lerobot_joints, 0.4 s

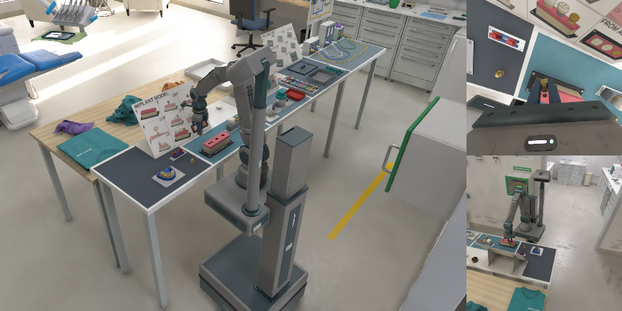R joints 2 11 2 122 -1 47 -32, 448 -5 113, 0 0 -100, 53 -85 0, 14. Torso joints 502. Base. Camera -815 1037 1179, 56 -57 -60, -70 -71 3
{"j1.pos": 2.3, "j2.pos": 10.8, "j3.pos": 1.8, "j4.pos": 122.4, "j5.pos": -0.6, "j6.pos": 47.0, "j7.pos": -32.1, "grip.pos": 13, "t1.pos": 501.8, "forward.pos": 0.0, "left.pos": 0.0, "turn_left.pos": 0.0}

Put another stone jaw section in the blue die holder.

{"j1.pos": -13.4, "j2.pos": 9.0, "j3.pos": 5.7, "j4.pos": 124.8, "j5.pos": -0.9, "j6.pos": 46.2, "j7.pos": 12.7, "grip.pos": 0, "t1.pos": 501.8, "forward.pos": 0.0, "left.pos": 0.0, "turn_left.pos": 0.0}
